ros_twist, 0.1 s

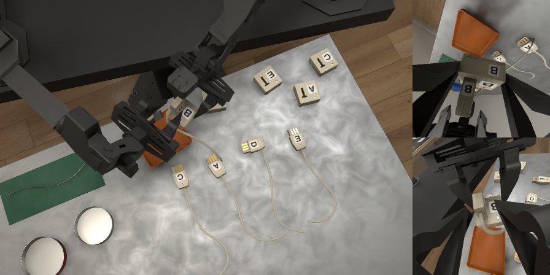R 381 -30 195, -53 63 -57, 77 64 -1, 40. L 365 5 149, 34 -48 -81, 80 60 -2, 54. Camera 705 -3 1096, -27 4 -96, 22 98 -2

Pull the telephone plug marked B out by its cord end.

right_twist: {linear: {x: -0.041, y: 0.044, z: -0.041}, angular: {x: 0.01, y: 0.01, z: 0.05}}
right_gripper: {position: 0.040}
left_twist: {linear: {x: 0.000, y: 0.000, z: 0.000}, angular: {x: 0.00, y: 0.00, z: 0.00}}
left_gripper: {position: 0.049}
